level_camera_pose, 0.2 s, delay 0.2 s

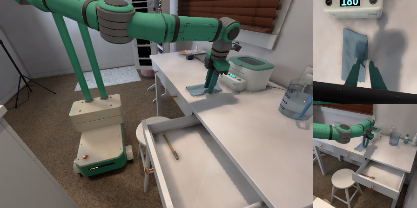R 243 364 646, -3 98 18, 17 18 -97, 27. Camera 505, -3 57 82, 100 5 0
R561591411497598518517518403027

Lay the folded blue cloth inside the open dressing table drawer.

R558586411500600501492501400033
